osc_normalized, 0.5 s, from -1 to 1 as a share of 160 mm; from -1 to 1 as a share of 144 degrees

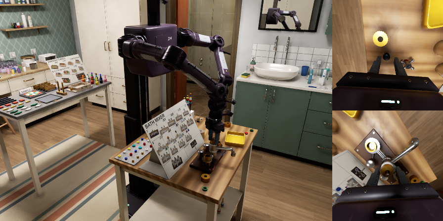R 499 -41 127, 0 0 -100, 89 -46 0, 46. L 328 361 51, 0 0 -100, 12 -99 0, 37. Base. Camera 1047 -1119 814, -58 71 -40, 78 63 -1

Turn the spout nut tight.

[0.002, 0.001, 0.002, -0.001, 0.002, 0.039, 0.49, 0.000, 0.000, 0.000, 0.000, 0.000, 0.000, 0.33, 0.000, 0.000, 0.000]
